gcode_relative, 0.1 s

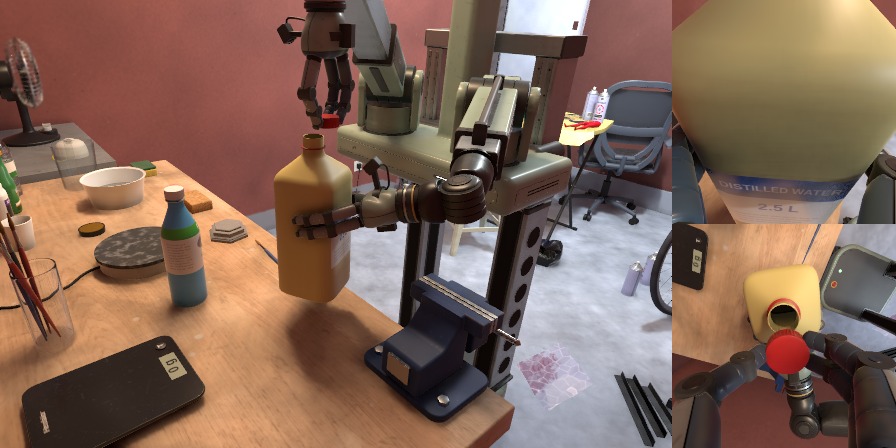R 561 201 380, 0 0 -100, -93 -37 0, 30, tips 0 -22 145, 12 25 146, -12 25 146. L 564 189 212, 48 -84 -26, -87 -50 0, 105, tips 0 62 146, 12 -60 147, -12 -60 147. Camera 982 761 529, -56 -71 -43, -79 62 1

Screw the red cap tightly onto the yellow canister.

T1 G91 G1 X1.0 Y-5.0 Z-2.9 A-2.3 B-2.2 C-0.9 S15.2
T2 G91 G1 X0.0 Y0.0 Z0.0 A0.0 B0.0 C0.0 S90.1
